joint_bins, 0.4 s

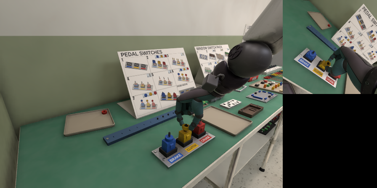R joints 80 47 35 132 0 -21 -45, 361 -217 76, 0 1 -100, 96 -28 0, 8, tips 15 32 124, 15 64 125, 6 45 63, -11 43 56, -22 42 51. Torso joints 764. Base. Camera 265 191 330, 50 -78 -36, -84 -54 0

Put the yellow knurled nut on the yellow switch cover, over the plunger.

127 129 127 128 128 127 128 0 128 128 128 128 128 128 128 128 128 128 128 128 128 128 128 128 128 128 128
